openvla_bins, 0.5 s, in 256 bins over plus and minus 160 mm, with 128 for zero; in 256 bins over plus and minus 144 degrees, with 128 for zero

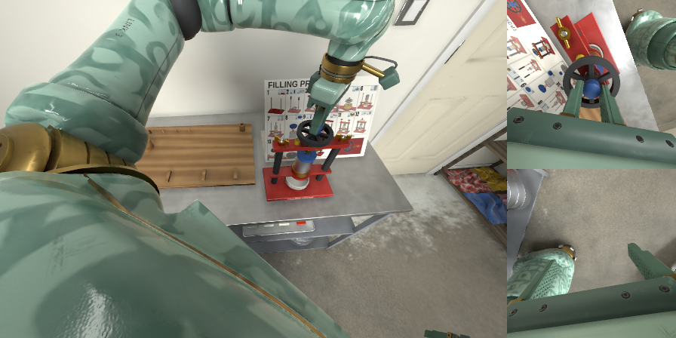R 526 484 437, 0 58 81, 77 52 -37, 110. L 159 -108 420, 0 58 81, -60 65 -46, 26. Base. Head 40 55. Camera 1358, 0 -58 -82

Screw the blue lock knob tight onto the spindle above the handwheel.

128 128 128 128 128 128 255 127 128 128 128 160 173 39 128 128 128 128 128
